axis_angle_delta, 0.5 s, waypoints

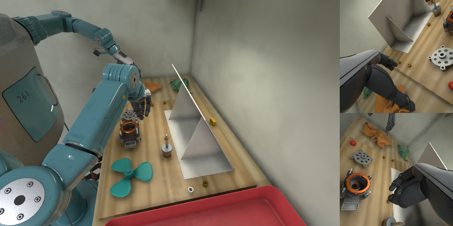R 482 -55 183, 1 2 -100, 50 87 2, 7, tips 15 36 124, 24 58 125, 6 59 125. L 427 312 171, 0 0 -100, -92 39 0, 94, tips 15 8 124, 24 -101 125, 6 -101 125. Base. Camera 482 -544 547, 16 79 -60, 98 -20 1

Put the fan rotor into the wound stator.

right position: 7.6 -6.5 -3.5; rotation: 0.05 -0.92 -0.38 0.2; gripper: 2.0; thumb: 0.0 -0.6 0.0; index: -0.1 0.7 0.0; middle: 0.0 0.5 0.0
left position: 0.0 0.0 0.0; gripper: 9.4; thumb: 0.0 0.0 0.0; index: 0.0 0.0 0.0; middle: 0.0 0.0 0.0
base: 0.0 0.0 0.0
